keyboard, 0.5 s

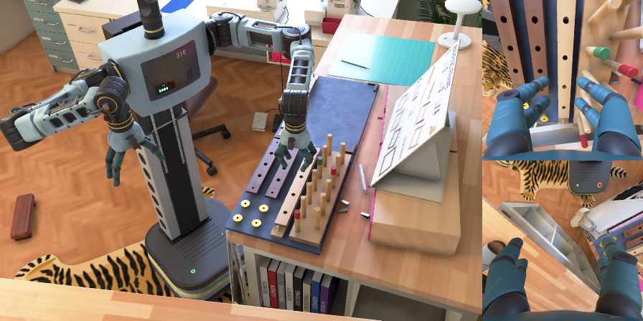R -346 831 888, 1 100 1, 79 -1 62, 112, tips 19 -66 131, 19 66 131, -19 66 131, -19 -66 131. L 75 996 1034, 0 100 1, 92 1 -38, 40, tips 19 28 131, 19 -28 131, -19 -28 131, -19 28 131. Base. Camera 2049, -6 69 73, 100 9 0

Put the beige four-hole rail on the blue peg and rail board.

L> f1 w1 z2
